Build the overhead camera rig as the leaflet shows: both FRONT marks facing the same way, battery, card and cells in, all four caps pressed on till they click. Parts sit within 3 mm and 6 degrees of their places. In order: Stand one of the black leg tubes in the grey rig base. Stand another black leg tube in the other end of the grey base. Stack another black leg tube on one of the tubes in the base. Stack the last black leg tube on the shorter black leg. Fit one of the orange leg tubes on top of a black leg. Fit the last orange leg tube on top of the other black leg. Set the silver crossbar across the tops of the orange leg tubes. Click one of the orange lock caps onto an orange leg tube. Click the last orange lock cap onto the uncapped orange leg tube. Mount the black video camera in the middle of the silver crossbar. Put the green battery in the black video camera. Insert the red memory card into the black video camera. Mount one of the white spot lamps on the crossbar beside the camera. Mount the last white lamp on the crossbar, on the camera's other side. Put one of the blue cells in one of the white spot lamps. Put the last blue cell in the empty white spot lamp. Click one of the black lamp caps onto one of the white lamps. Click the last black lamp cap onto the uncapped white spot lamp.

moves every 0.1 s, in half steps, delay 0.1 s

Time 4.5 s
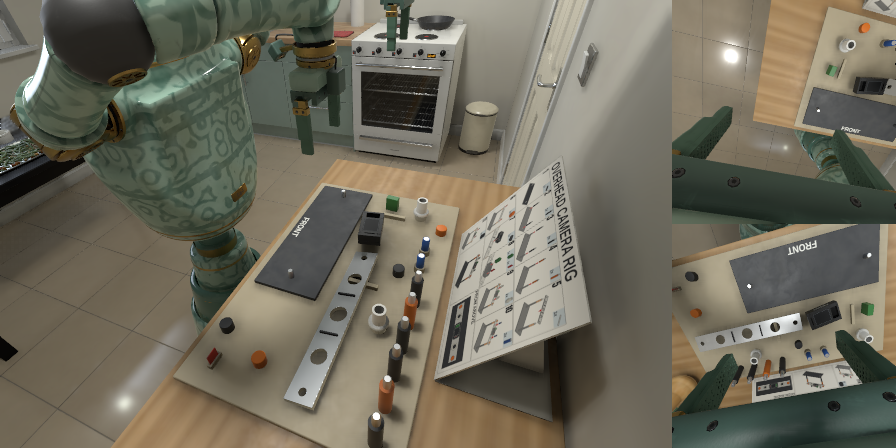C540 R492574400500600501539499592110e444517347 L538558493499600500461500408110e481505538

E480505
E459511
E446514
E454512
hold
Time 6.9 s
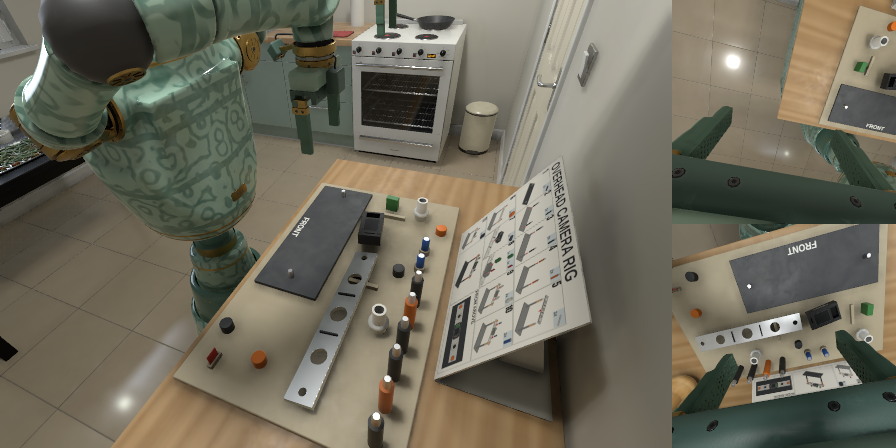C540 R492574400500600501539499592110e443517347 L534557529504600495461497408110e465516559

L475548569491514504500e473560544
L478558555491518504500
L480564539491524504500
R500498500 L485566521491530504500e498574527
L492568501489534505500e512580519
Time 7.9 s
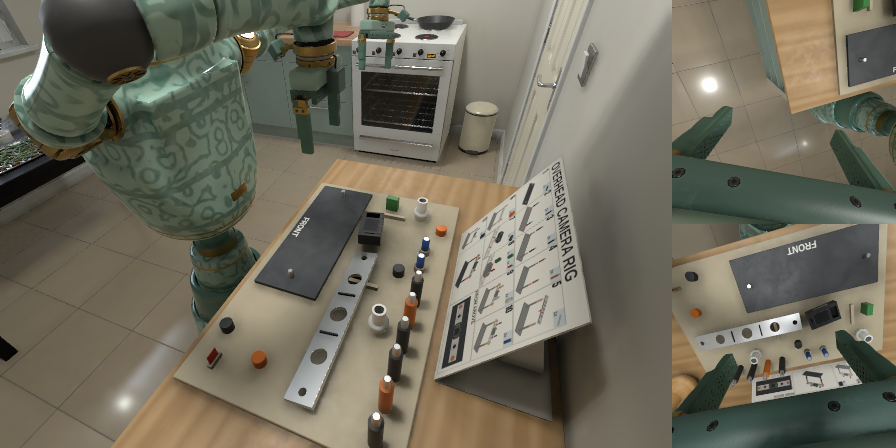C540 R492574400500600501539499592110e444517347 L529586539492597478424480438110e466548570

L521522441501536497500e547532478
Re498496501 L521512443504536494500e546518474
L521504443506536493500e546506474
L522494445509536492500e547496472
L522488449511534491500e542490471
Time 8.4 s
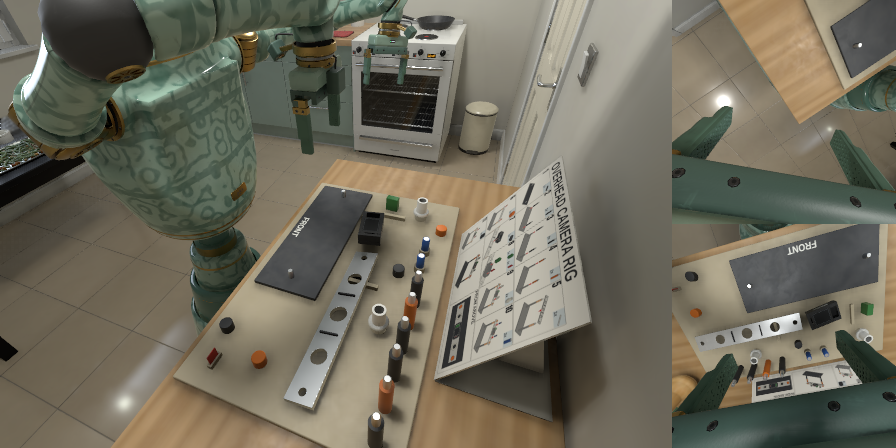C540 R492574400500600500538499592110e443517347 L535592522489598485406484470110e480554562

L520484459511530491500e537484474
L518480466511526491500e531480476
L516478471513524490500e527478478
L514478477513522490500e522478480
Re500500500 L512478482512518493500e516478482
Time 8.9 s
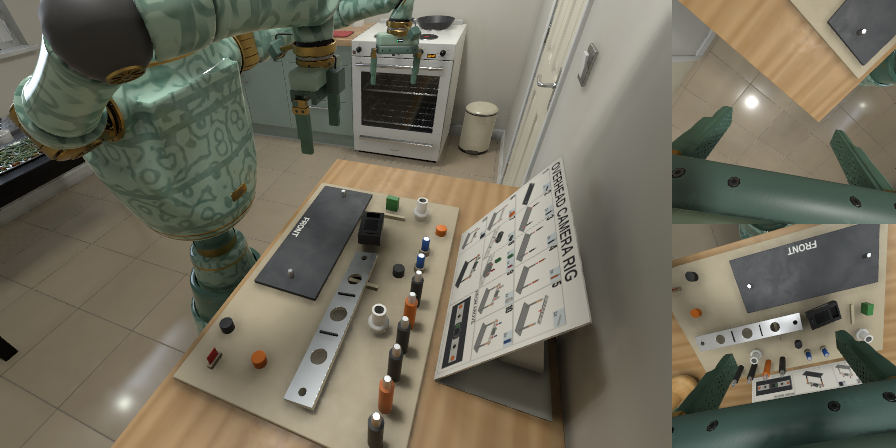C540 R492574400500600500539499592110e443517347 L540588513494600497401493492110e487550556

L509480485510514493500e513480484
L509484490508510494500e510484487
L506486493505508496500e507486491
L503492497503504497500e504490494
L499496498
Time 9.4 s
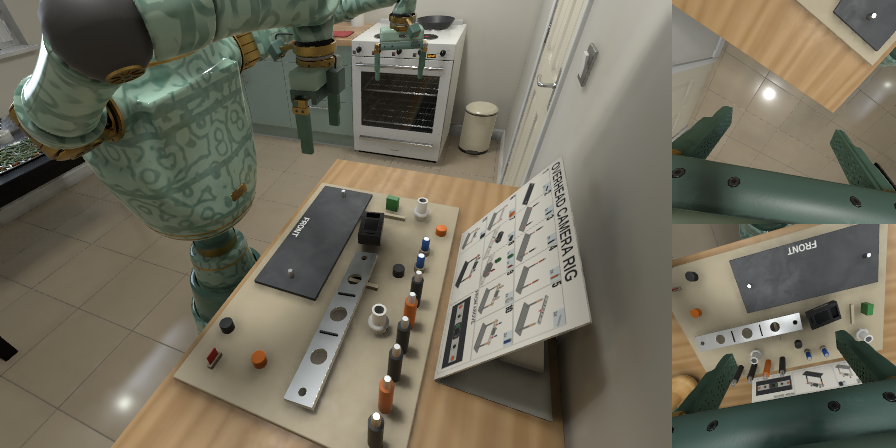C540 R492574400500600501539499592110e443517347 L543584509500600506400499505110e490545552

hold
L500498500500500500500
hold
R498500501500500500460
R504508490500502500460
R510520472499504498460
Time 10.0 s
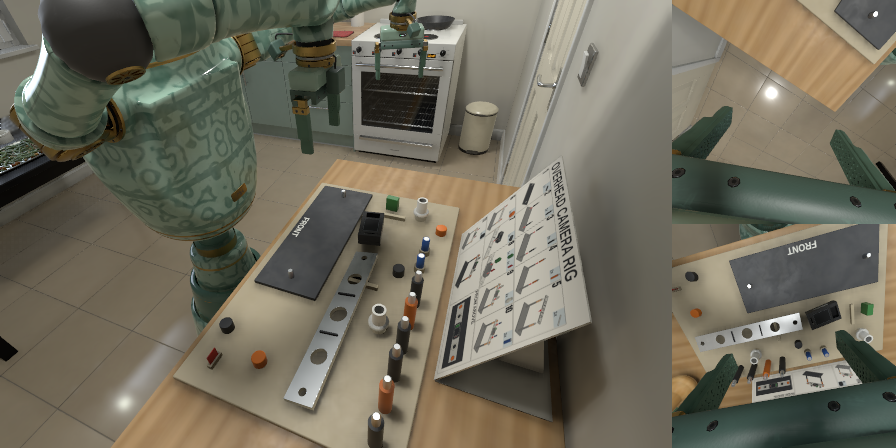C540 R492574400500600501539499592109e443517347 L543583509500600507400500505110e490545552

R518534449498508496473
R525548431498510496500
R529556420498514494500
R532558417498516494500
R533556419495518493500
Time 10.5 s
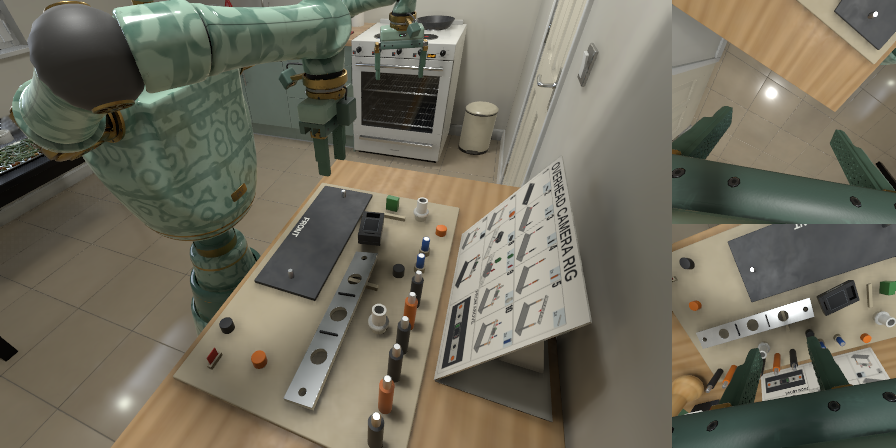C540 R498586384503600499547499588051e441525338 L543583509500600507400500505110e490545552

R531556419495518493500
R531558419495518493500
R530558418495518493500
R530556418494520492500
R531556419494520492500
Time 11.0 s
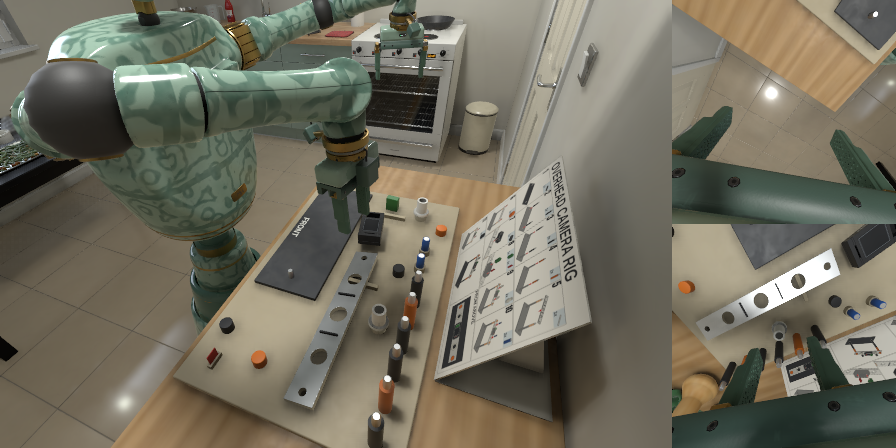C540 R505600365507600495560500580051e440532333 L543583509500600507400500505110e490545552

R533558419495520493500
R533556419495518493500
R531556419493518494500
R531556419493516494500
R531554424496514495500
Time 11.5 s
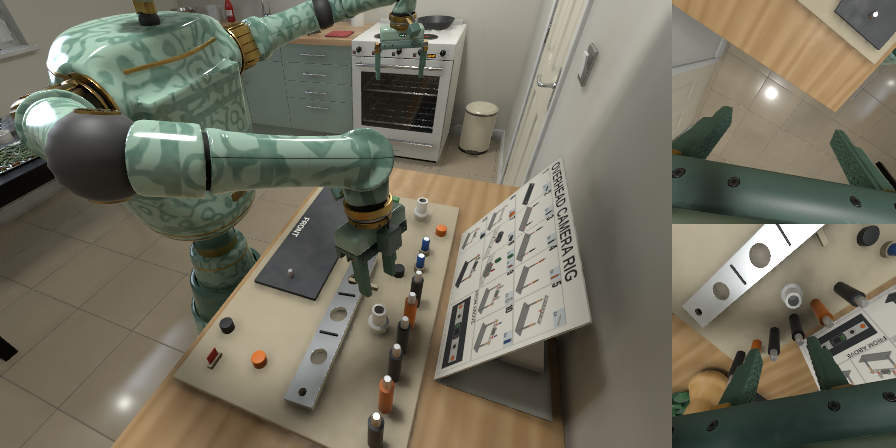C540 R513616343511599488573500568051e441543331 L543583509500600507400500505110e490545552

R528548432496512495500
R521536448496508495500
R515522468498504496500
R508508483499502498500
R503502497
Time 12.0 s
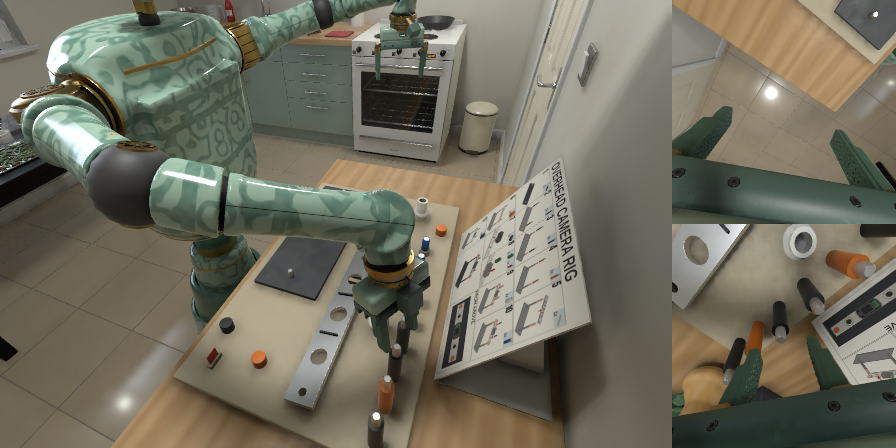C540 R520628326512598485579500561051e444553333 L543583509500600507400500505110e490545552

hold
hold
hold
hold
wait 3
R496512500
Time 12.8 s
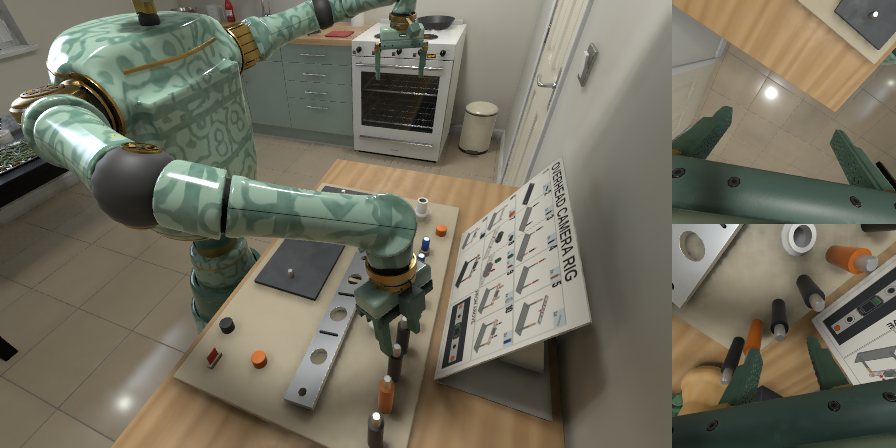C540 R520628326512598484579500561051e444553333 L543583509500600507400500505110e490545552

R495528498501500502500
R495536498
R498536501
R498534501
R498536501
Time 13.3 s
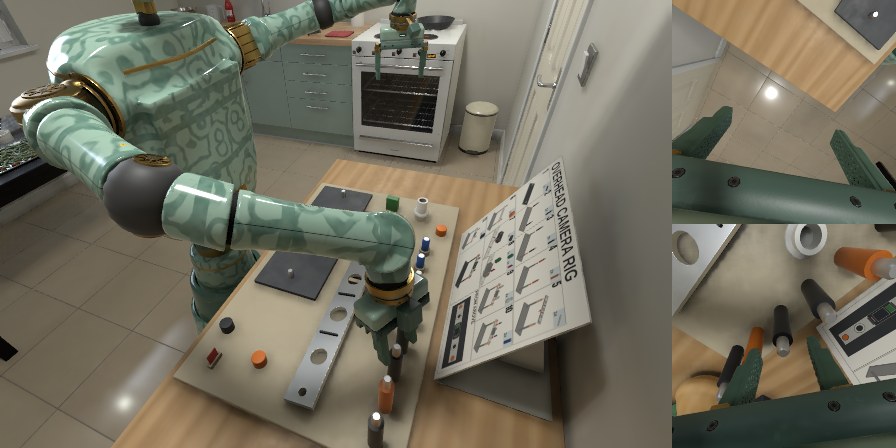C540 R519636326511598484579501561051e445557334 L543583509500600507400500505110e490545552

R500534500
R500534500
R500526500
R498520501
R500510500
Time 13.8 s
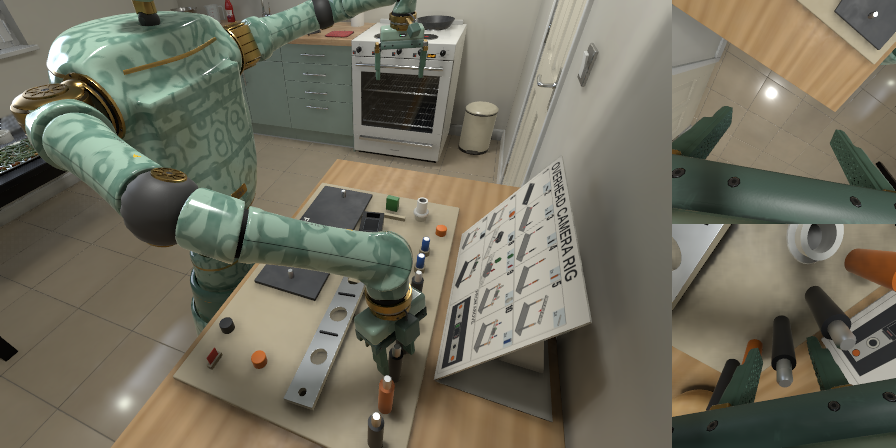C540 R519645326511598484579501561051e446563336 L543583509500600507400500505110e490545552

hold
hold
R498498501502500499462
hold
R497498499500500500500
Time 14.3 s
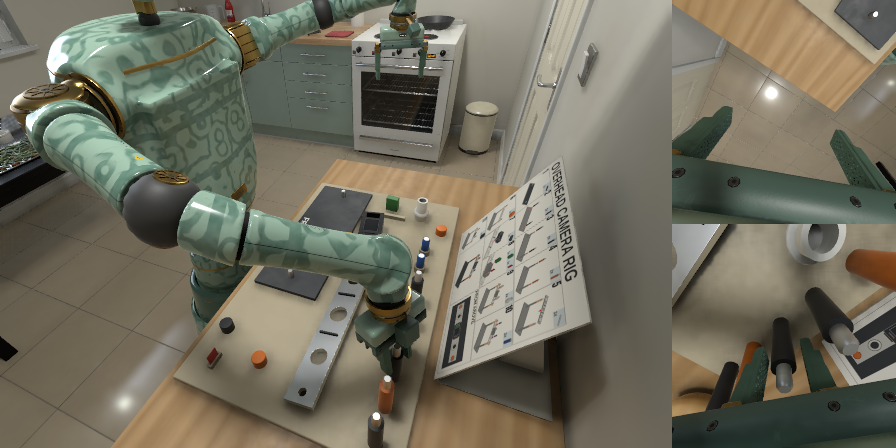C540 R519645326512598485579500561023e446563336 L543583509500600507400500505110e490545552

hold
hold
R500500500
hold
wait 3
R498478501
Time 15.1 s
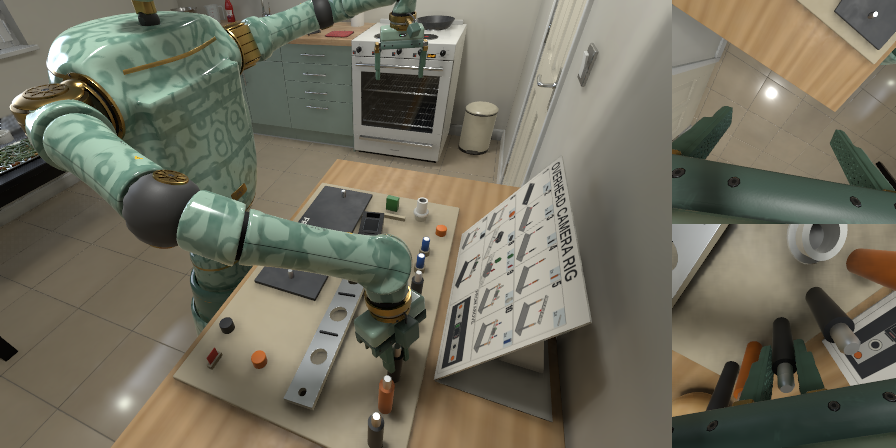C540 R519645326511598485579500561023e446563336 L543583509500600507400500505110e490545552

R496458506
R480452524500502500500
R460458549500506500500
R442468568500512500500
R430478580501518502500
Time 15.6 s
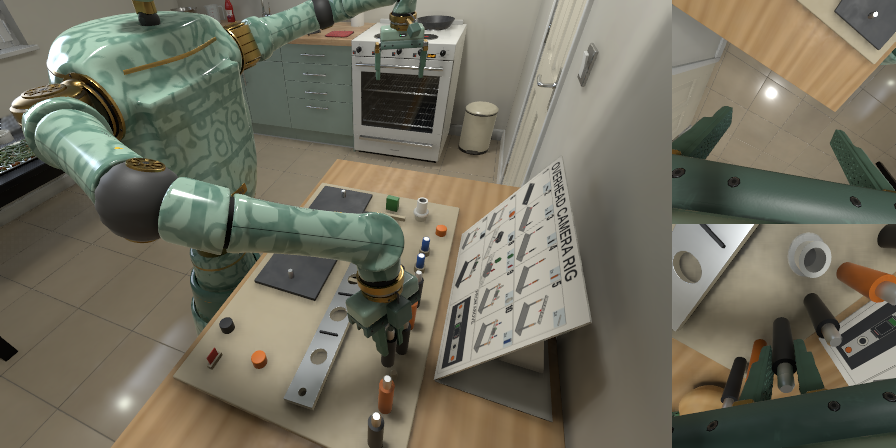C540 R514636333512598484581500559023e441554330 L543583509500600507400500505110e490545552

R423488585501522502500
R423492585501524502500
R423494585501526502500
R420496584501526502500e497496499
R421498586500526500500e503504503
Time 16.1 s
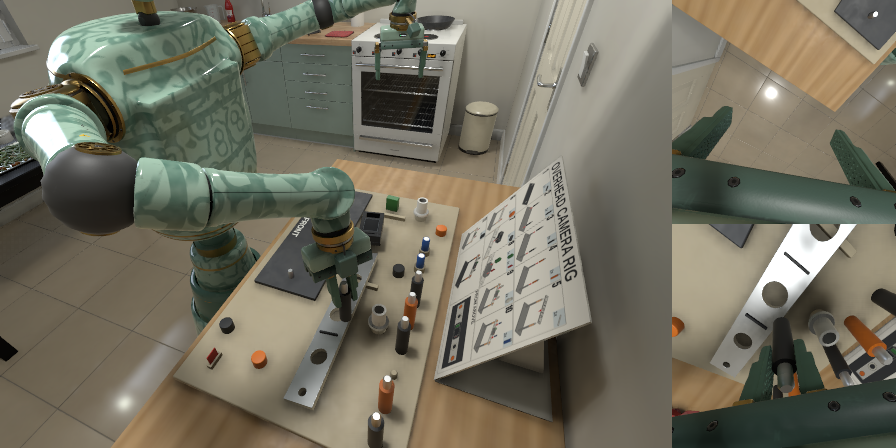C540 R495633355508598482591500541023e437549327 L543583509500600507400500505110e490545552

R421498586500526500500
R419502586501526502500
R422502583501524502500
R428504576501520502500
R440504564500516500500
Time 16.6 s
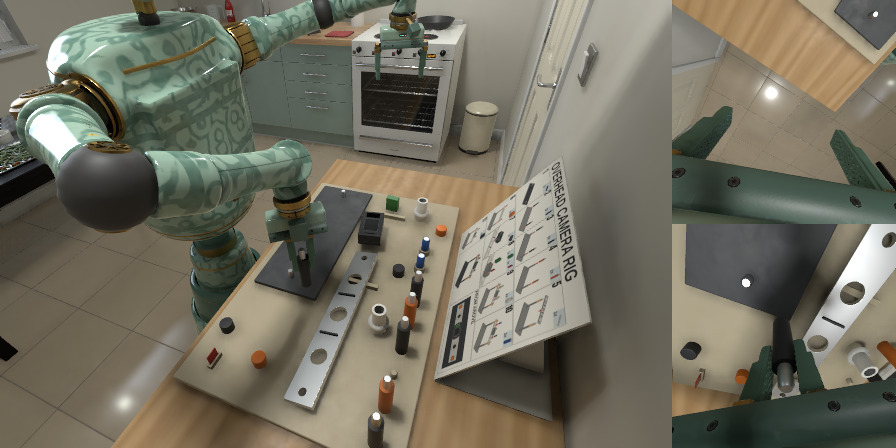C540 R474633378504598481598500519023e442551331 L543583509500600507400500505110e490545552

R459504546
R477504527501504502500
R490502513
hold
hold
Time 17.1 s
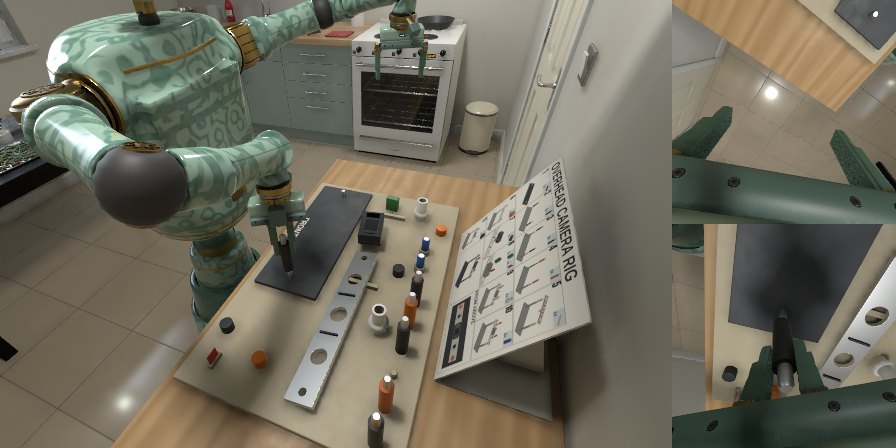C540 R467634386502598481599501513023e445553334 L543583509500600507400500505110e490545552

hold
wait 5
R500504500501500497500
R501508502
R501510502
R503510501499500498500
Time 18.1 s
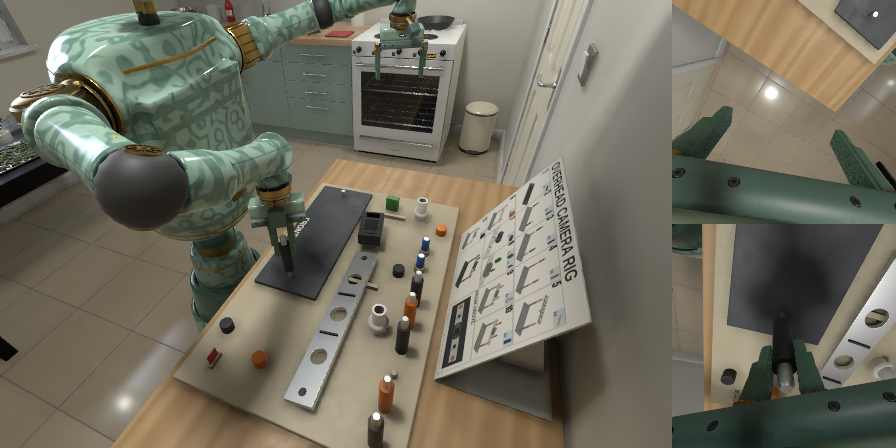C540 R467635386503598481599499513023e445554333 L543583509500600507400500505110e490545552

R501510502
R498510501
R499510498
R500512500
R500510500
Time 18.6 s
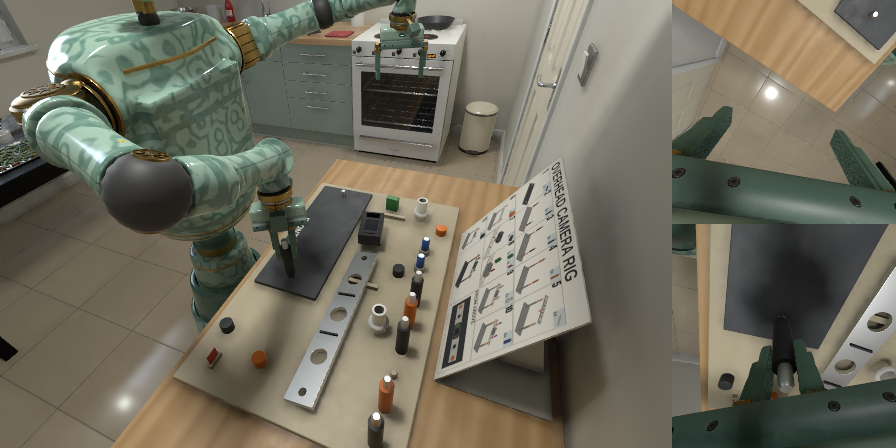C540 R467638386504598481599499513023e445555334 L543583509500600507400500505110e490545552

R498510501
R498510501
R500510500
R500510500
R500510500
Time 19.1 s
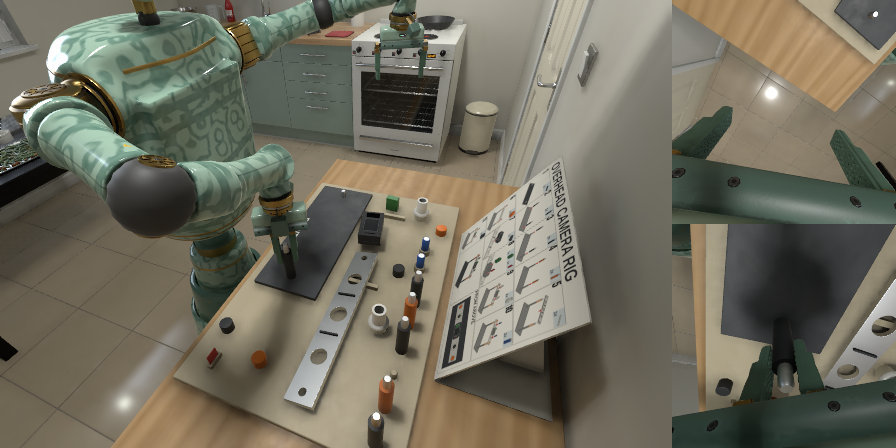C540 R467641387504598481599499513023e445558335 L543583509500600507400500505110e490545552

hold
hold
R500500500
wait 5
R500500500500500500513
hold
hold
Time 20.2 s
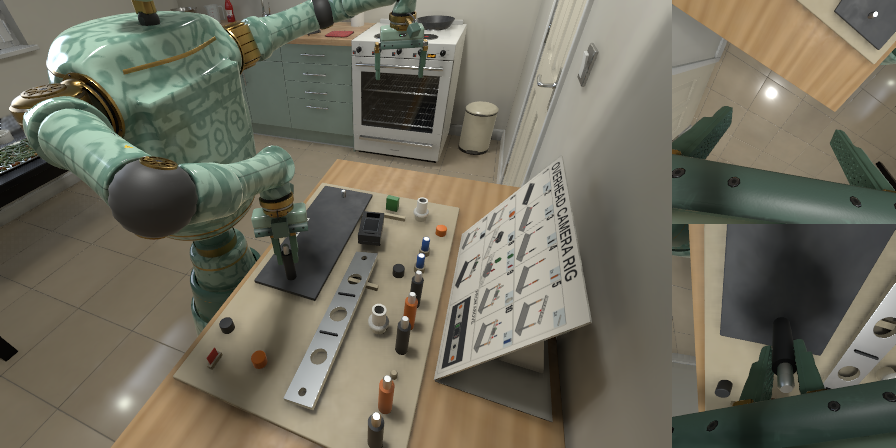C540 R467641387503598481599499513024e446558335 L543583509500600507400500505110e490545552

hold
R498490501
R498472501
R497452499
R497438499502504499500
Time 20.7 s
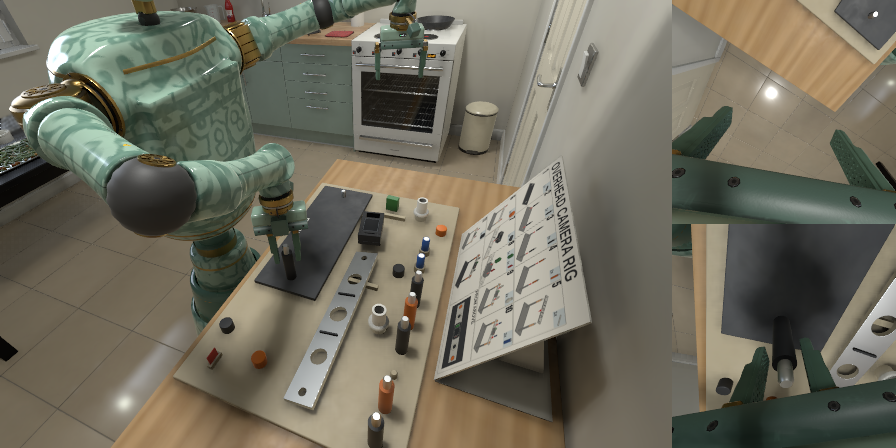C540 R467638387504598481599499513036e445554334 L543583509500600507400500505110e490545552

R502438490506508499500
R514450477510514502500
R531468465514522503500
R554488464518528501500
R570504470521530498514
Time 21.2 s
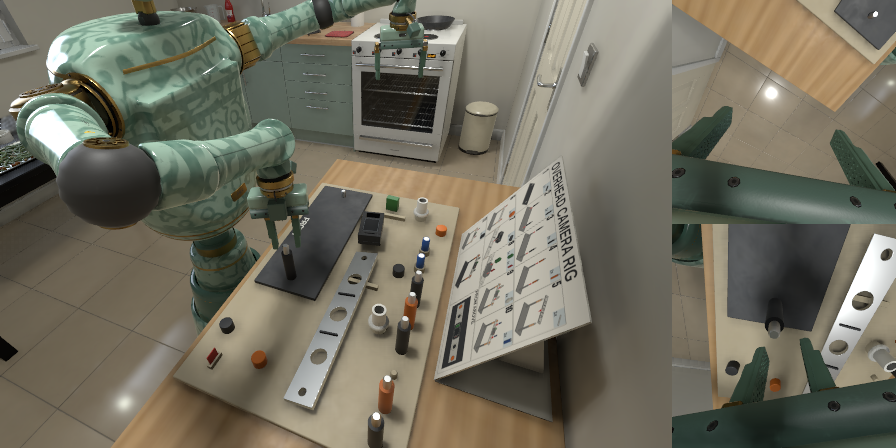C540 R471626382502599488600499503036e439549328 L543583509500600507400500505110e490545552

R576510479521532498500
R574510486520532496500
R571508489521532493500
R570508492520532491500
R570506492520532491500
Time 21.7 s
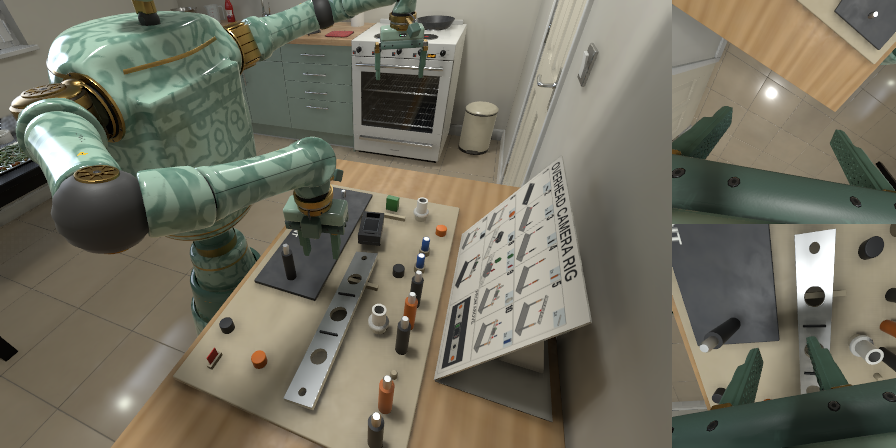C540 R491628376503600508596499471050e437558326 L543583509500600507400500505110e490545552

R573506493520532491500
R573504493519532490500
R576502494519532488500
R577498491518534486500
R580496490517534484500
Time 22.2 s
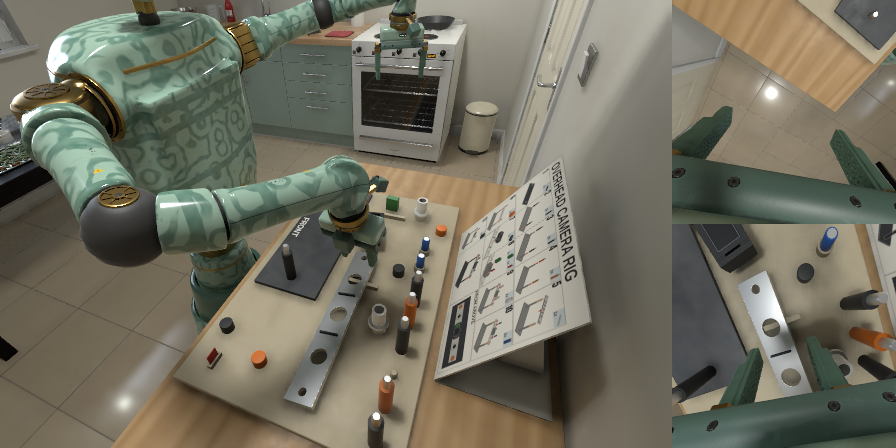C540 R511629373516596523583499444050e439565329 L543583509500600507400500505110e490545552

R585494486517532484500
R586490483515530485500
R582488478513528484500
R568492480509522485500
R541500485505514491500
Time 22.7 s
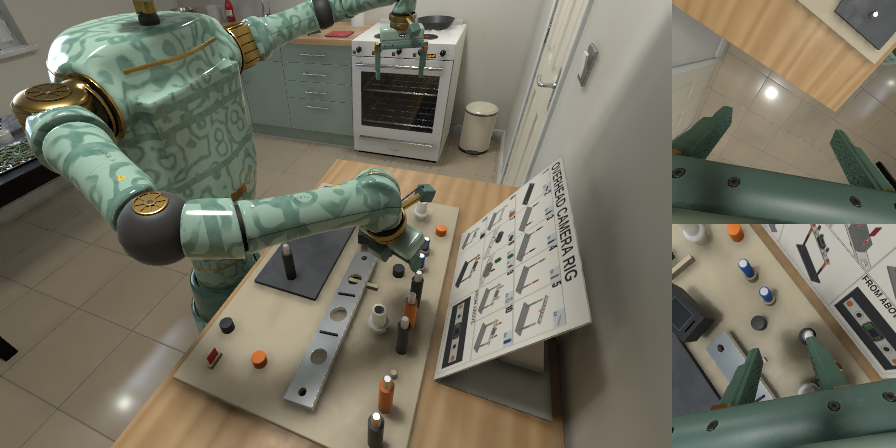C540 R532627368535589528564499423050e444570336 L543583509500600507400500505110e490545552

R520504491502508495500
hold
hold
hold
R500514500
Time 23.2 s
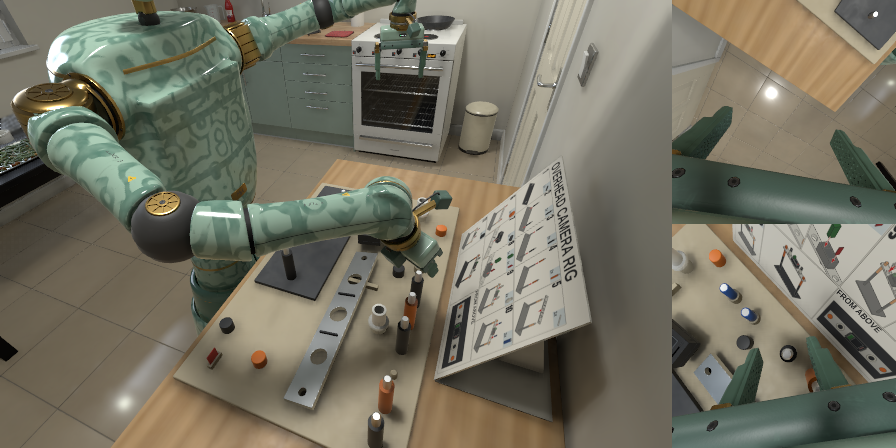C540 R536628366539588528560499420050e445571337 L543583509500600507400500505110e490545552

R500530500501500502500
R501536502
R500534500
R498534501
R500532500
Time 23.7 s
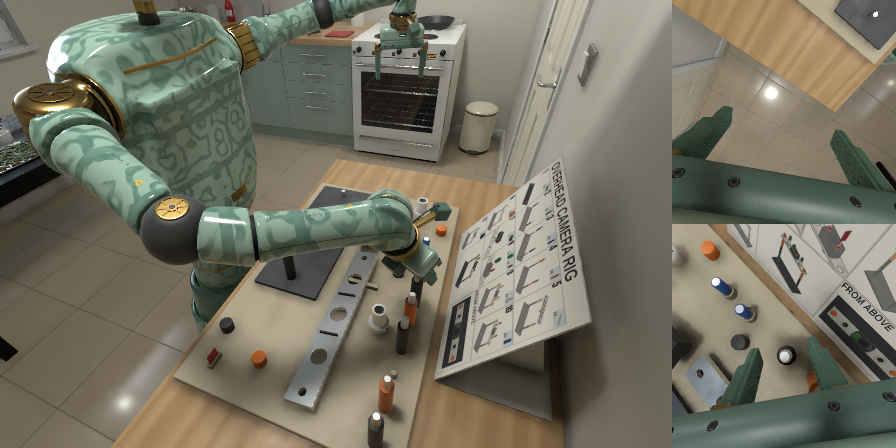C540 R537636366538588528560499420050e446575339 L543583509500600507400500505110e490545552

R500532500
R500532500
R500526500
R498520501
R498510501
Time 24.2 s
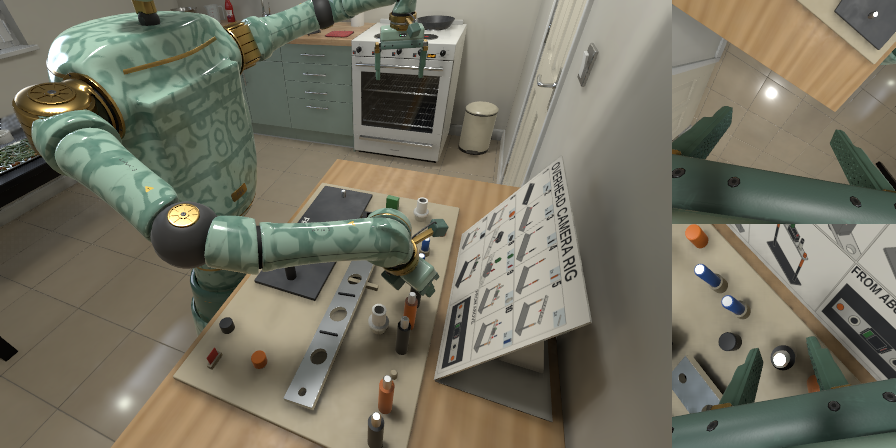C540 R537644366538588528560499420050e446579342 L543583509500600507400500505110e490545552

hold
hold
R500498500500500500462
hold
hold
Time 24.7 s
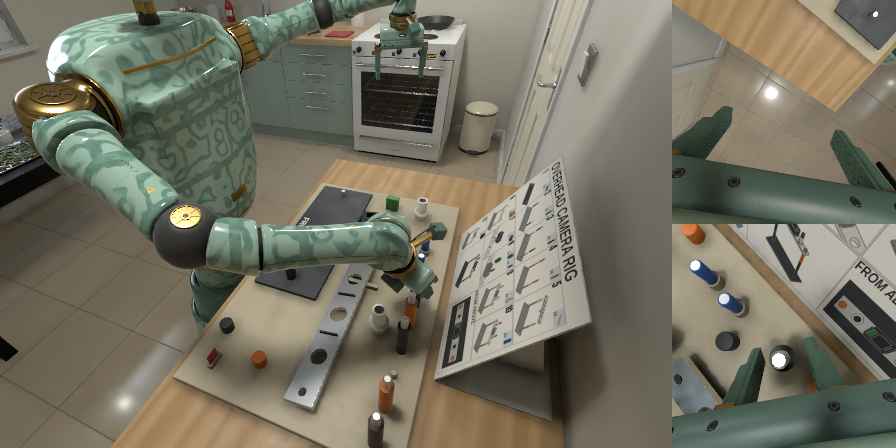C540 R537645366538588528560499420023e446580342 L543583509500600507400500505110e490545552

hold
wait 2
R498478501
R498458505500498500500
R491444525500492500500
R485442552500484500500
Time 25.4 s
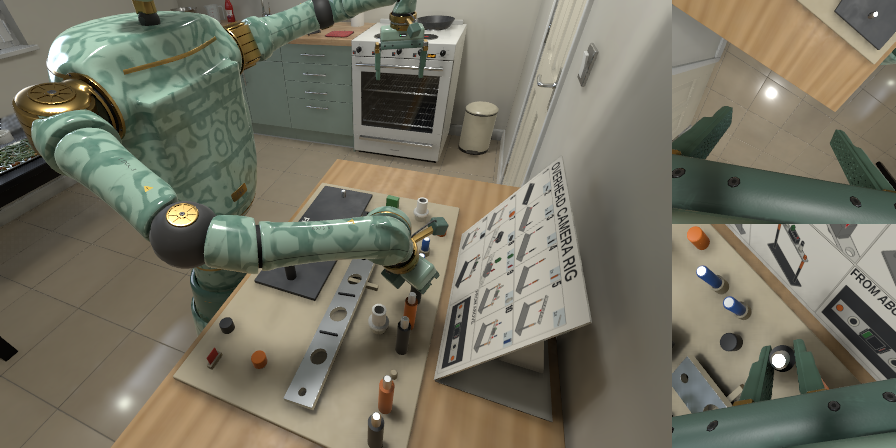C540 R537640367538588528561499421023e446577341 L543583509500600507400500505110e490545552

R480446576500480500500
R476454591500476500500
R470464599501472502500
R469470600501470502500
R466478604501468502500
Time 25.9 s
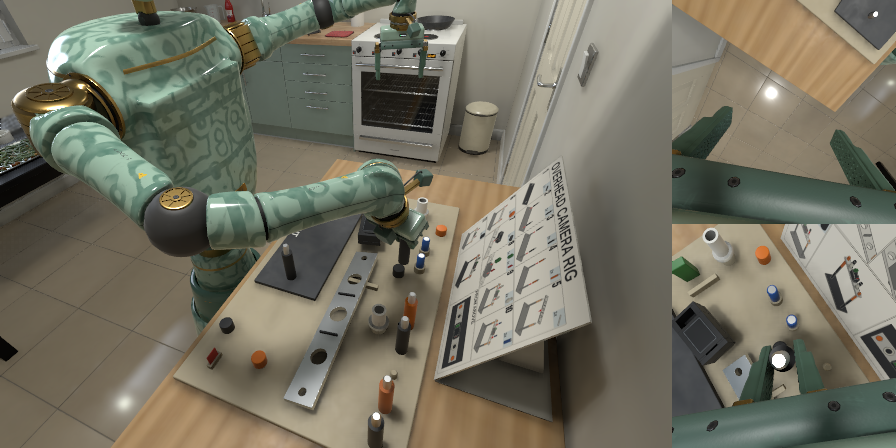C540 R532628386533588535575499433023e448571340 L543583509500600507400500505110e490545552

R463482603502468499500
R461486603502466499500
R461488601500466500500
R461492601500466500500
R459498602500466500500
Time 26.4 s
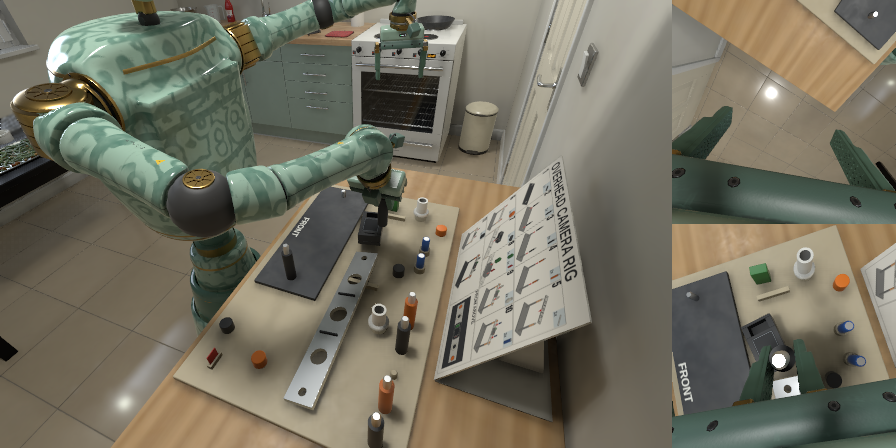C540 R522623416519588544592499461023e455569350 L543583509500600507400500505110e490545552

R458502600502466499500
R457504599502468499500
R457506599500470500500
R456510597500470500500
R456514597500472500500
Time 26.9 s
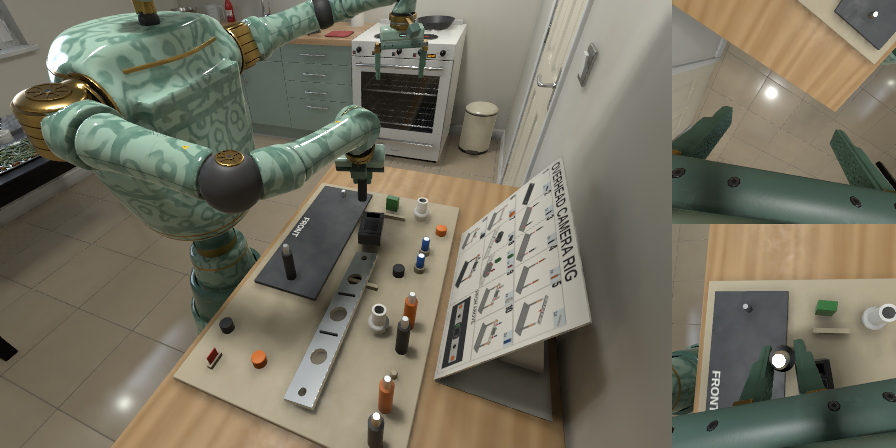C540 R512624440507588548599499487023e460570362 L543583509500600507400500505110e490545552

R456520595502474499500
R460526584502478499500
R468528568500482500500
R479526544500488500500
R489520520
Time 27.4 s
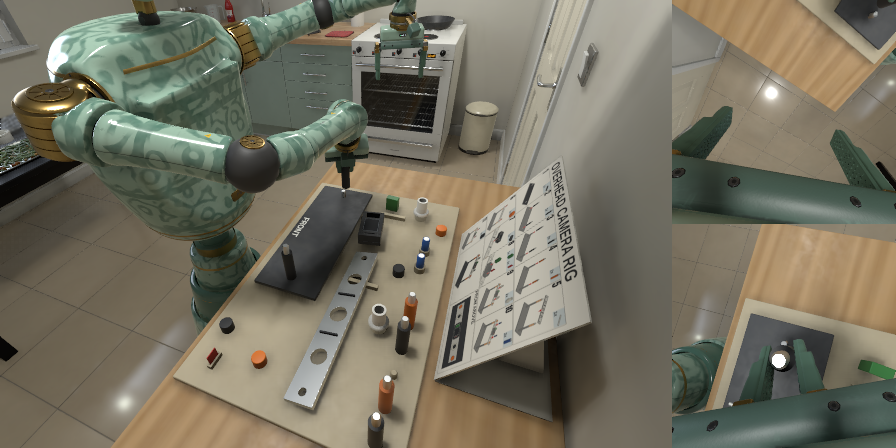C540 R502630464496588548600499510023e463574379 L543583509500600507400500505110e490545552

R495512504
hold
hold
hold
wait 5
R498504501
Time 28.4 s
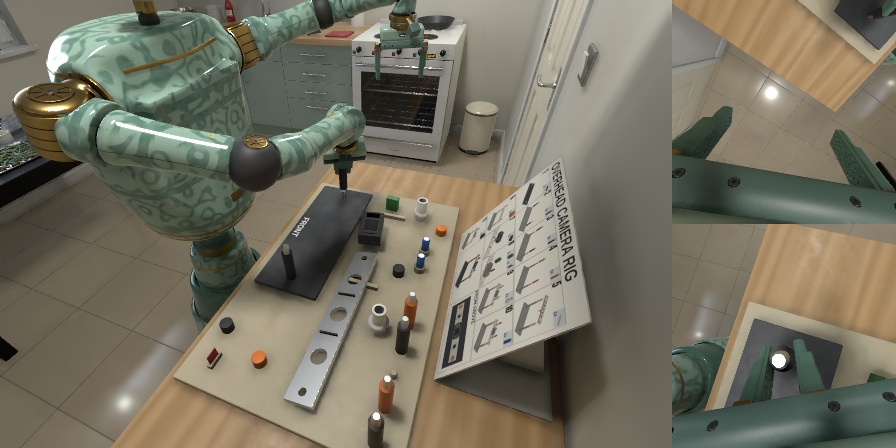C540 R501633466495588548599499512023e463575382 L543583509500600507400500505110e490545552

R498508501
R498510501
R500510500
R500510500
R498510501
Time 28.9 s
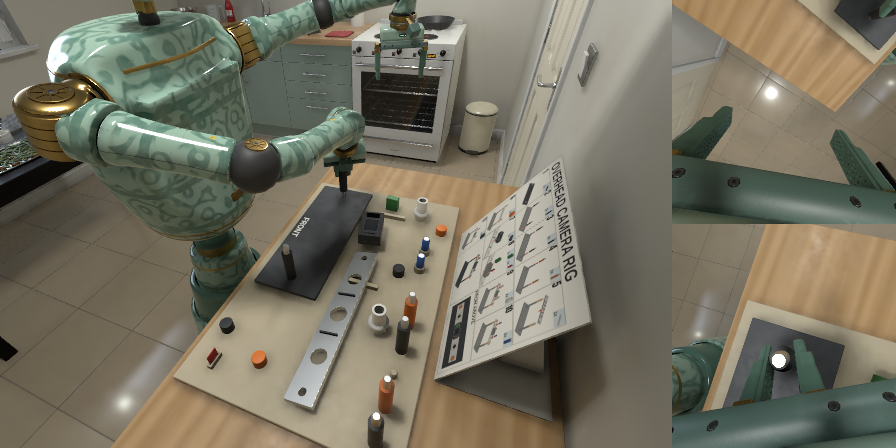C540 R501636466495588548599499512023e462576382 L543583509500600507400500505110e490545552

R498512501
R500512500
R500512500
R500510500
R500510500
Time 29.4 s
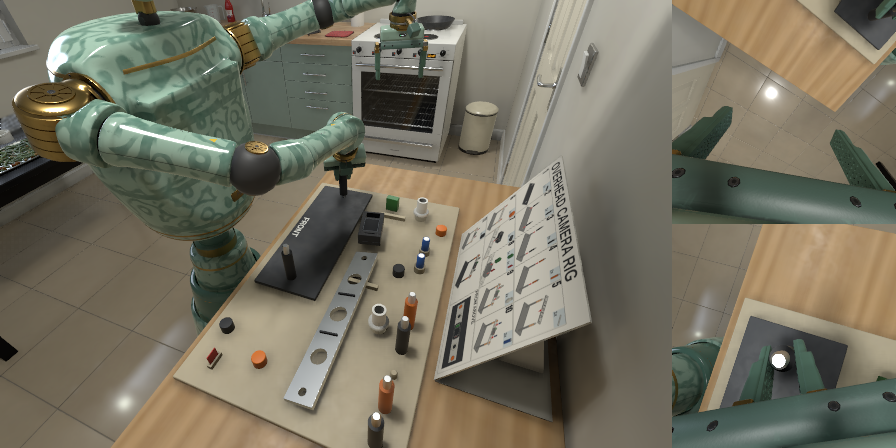C540 R500639466495588548599500512023e462578383 L543583509500600507400500505110e490545552

R500510500
R500510500
R500510500
R500506500
hold
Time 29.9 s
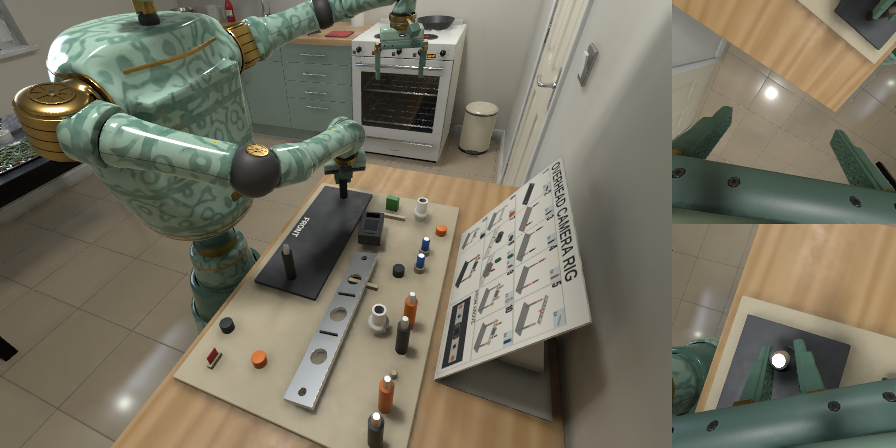C540 R500642466495588548599500512023e461580384 L543583509500600507400500505110e490545552

hold
R500500500
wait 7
R500500500500500500513
hold
hold
R498498501
R498494501
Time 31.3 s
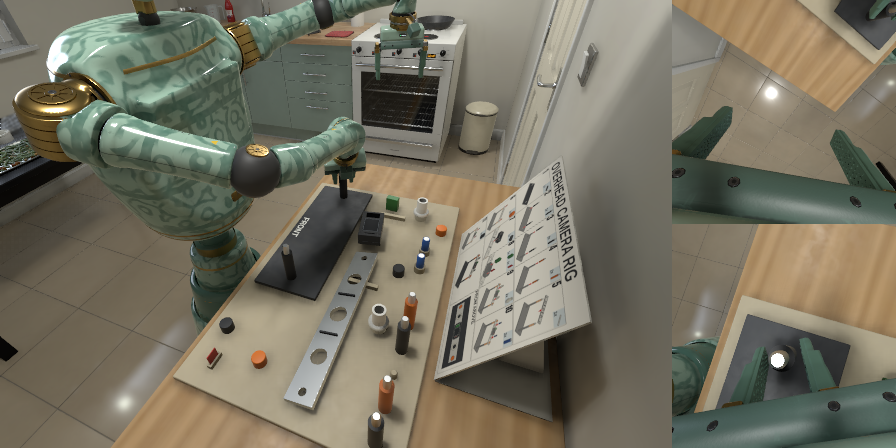C540 R501642466494588548599500512036e461580384 L543583509500600507400500505110e490545552

R497480499
R497464499
R498454496
R500454489500502500500
R503466462497510499500
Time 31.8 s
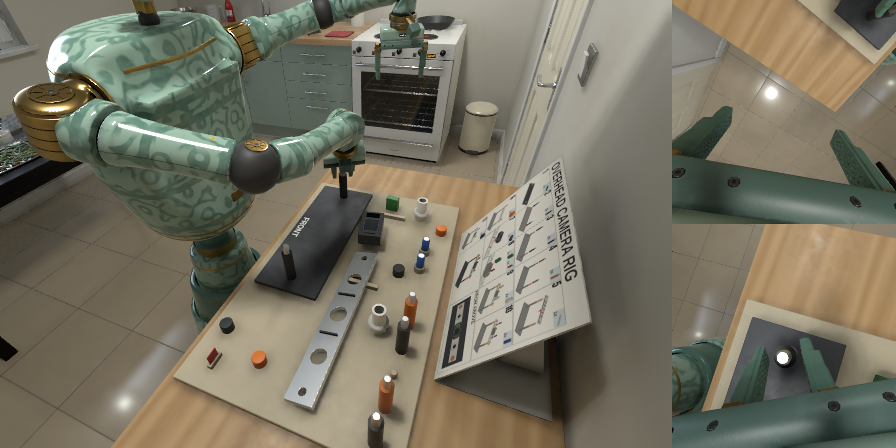C540 R500635466495588548599499512036e462576382 L543583509500600507400500505110e490545552

R510480431496518500500
R516490404494526501500
R517496393494530501514
R519502390492534501500
R521504391492536501500
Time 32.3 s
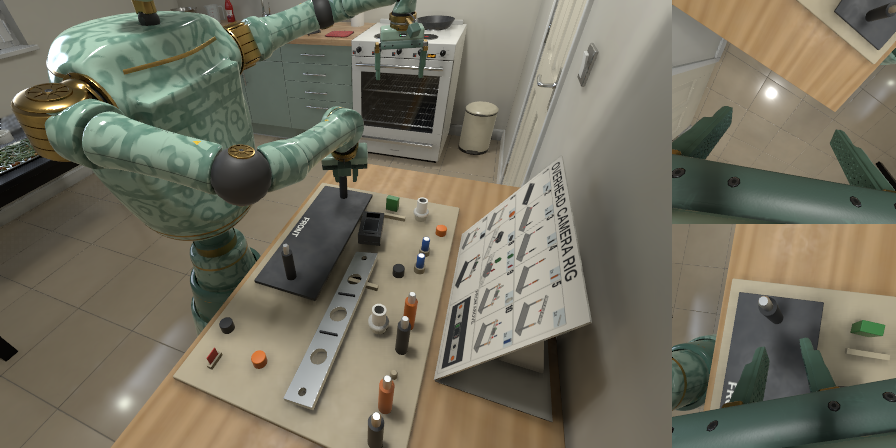C540 R504630444505590544600499491050e459571360 L543583509500600507400500505110e490545552

R521506396493538503500
R521506400491538504500
R520506404491538504500
R518504405491538504500
R519504407493538503500
